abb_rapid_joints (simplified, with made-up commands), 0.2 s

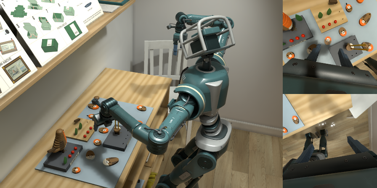R joints 4 123 30 119 -45 99 -139, 287 -302 1187, 0 0 -100, 0 -100 0, 110. L joints 106 93 -100 114 -84 69 -7, 424 402 1004, 40 -23 -89, -47 -88 1, 58. Torso joints 383. Base. Camera -300 1431 1979, 37 -76 -53, -89 -45 2
T_ROB_R: MoveAbsJ [3.7,122.7,30.3,119.3,-44.5,98.9,-138.9], v10, fine, tool0;
T_ROB_R: g_MoveTo 110.0;
T_ROB_L: MoveAbsJ [106.4,92.8,-100.1,114.1,-84.1,68.7,-7.2], v10, fine, tool0;
T_ROB_L: g_MoveTo 58.2;
Set_torso [383.1];
Set_base [0.0,0.0,0.0];

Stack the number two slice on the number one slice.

T_ROB_L: MoveAbsJ [101.8,91.9,-103.2,101.4,-75.1,65.1,-34.5], v300, fine, tool0;
Set_base [-0.1,0.1,0.0];
